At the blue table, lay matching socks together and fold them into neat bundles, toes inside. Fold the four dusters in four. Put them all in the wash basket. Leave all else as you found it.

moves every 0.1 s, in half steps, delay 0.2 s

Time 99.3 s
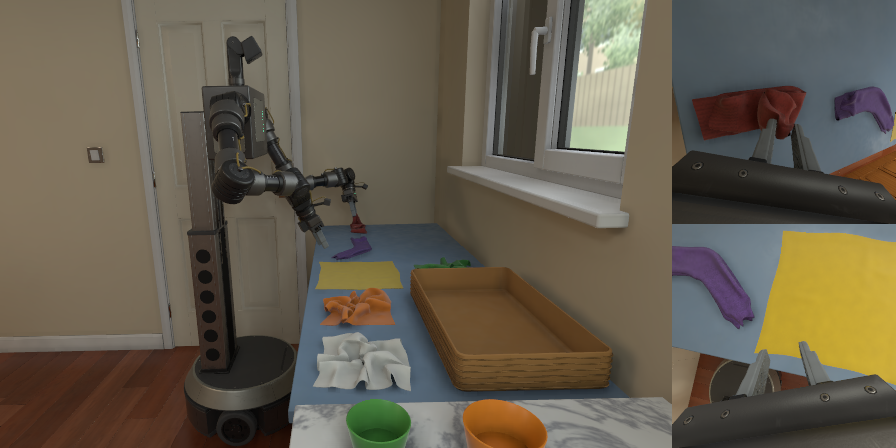C513 R491603611540590517540500408041e429535545 L525607752517589457475462411022e452562736

L494512461491512505500
L494514463491512505500
L496514467493512505500
L495512471493510505500
L496508479496508504500e510496503
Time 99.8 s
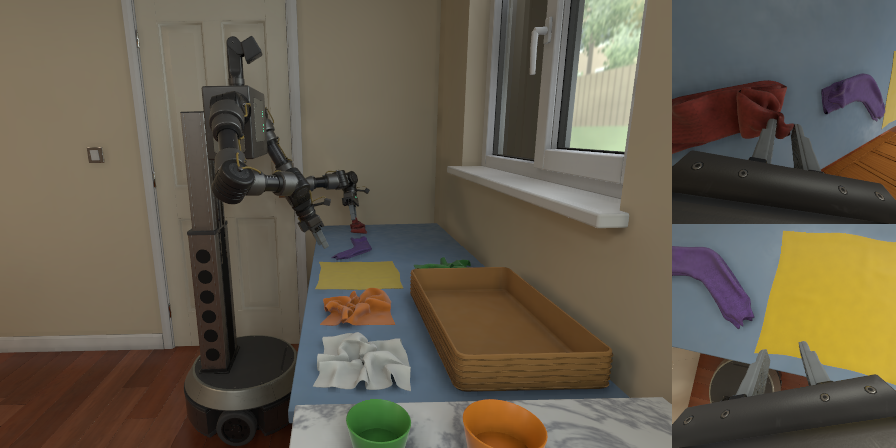C513 R491603611540590517540500408041e429535545 L524610741507586450467455417022e453561733

L497506488e507498505
L500502496498502500500e504500504
L500500498e502500500
hold
hold
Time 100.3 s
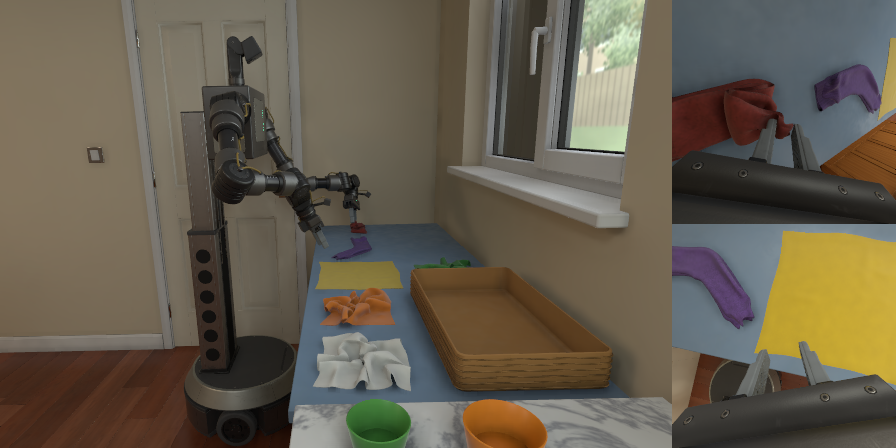C513 R491603611540590517540500408041e429535545 L523612738504585448465452420022e455561733

L502502502506498501518
L504504504510498499500
L507506509517498496500
L509506511521496494500
L511508513525496495500
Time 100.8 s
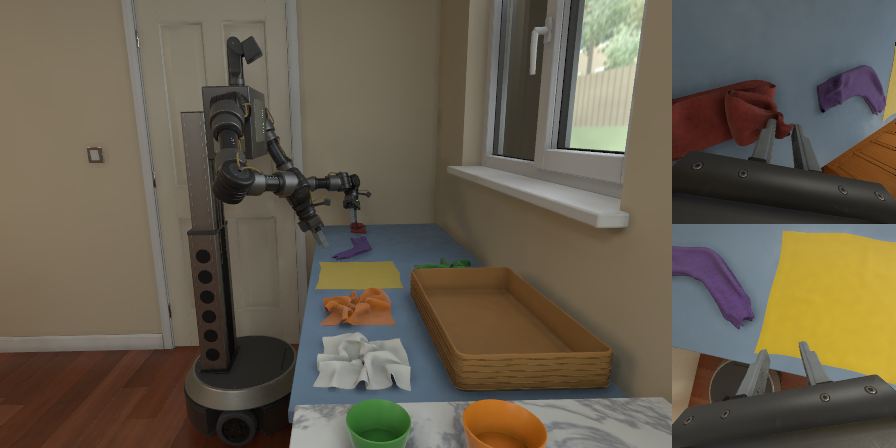C513 R491603611540590517540500408041e429535545 L524612739506589455465460415040e453561734

L511508513527496495500
L511510511525496493500
L509512509523496493500
L506516505521498492500
L502518502519500494500
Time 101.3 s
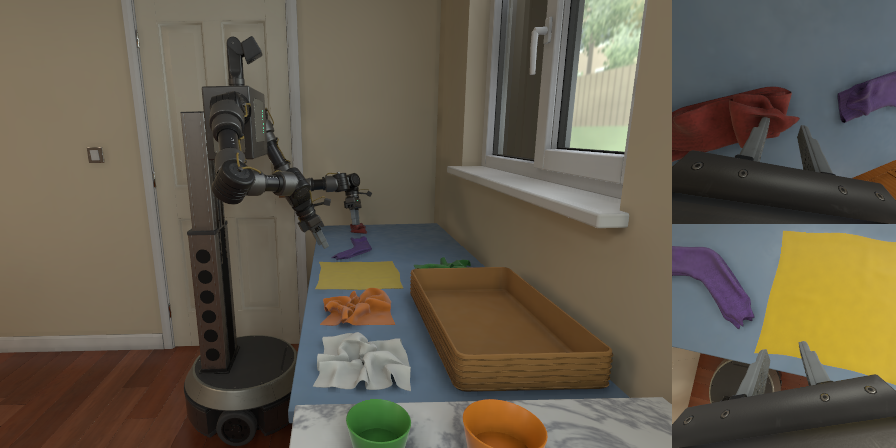C513 R491603611540590517540500408041e429535545 L527615742513596476467482408040e449564736

L500520500515500496500
L500516498511500495500
L500512498508500497500
L500508500
L500504500502500498500
